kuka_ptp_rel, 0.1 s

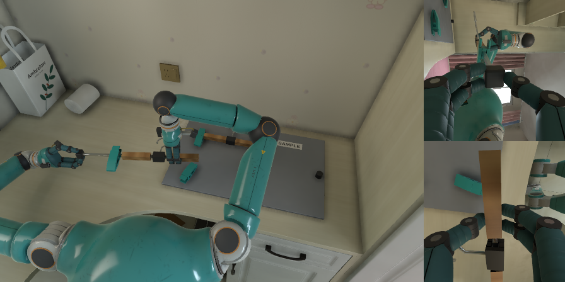R joints 143 53 -67 106 119 -105 -90, 410 -45 195, -2 -5 -100, -100 0 2, 14, tips 0 -17 144, 12 14 146, -12 14 146. L joints 5 94 13 98 17 84 -109, 414 310 178, 0 -97 24, 0 24 97, 21, tips 0 19 145, 12 -18 146, -12 -18 146. Torso joints 270. Base. Camera -222 -209 987, 67 5 -74, 6 -100 -1

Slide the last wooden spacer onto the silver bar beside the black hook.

R: PTP_REL {A1 0.19, A2 -1.37, A3 -0.12, A4 -0.89, A5 -0.26, A6 0.13, A7 0.43}
R: GRIP(0.0)
L: GRIP(5.3)
